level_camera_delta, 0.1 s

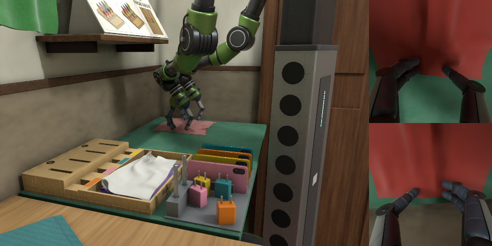R 35 328 1402, -2 100 1, -95 -2 32, 46, tips 0 -32 145, 12 31 146, -12 31 147. L -24 328 1221, -2 100 0, 95 2 -32, 45, tips 0 32 145, 12 -31 147, -12 -31 146. Base. Camera 350, 0 25 97, 100 1 0

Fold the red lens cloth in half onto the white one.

R499505500499500498499t500499500i500500500m500500500 L499506500500500498499t500500500i500500500m500499500 B500500500
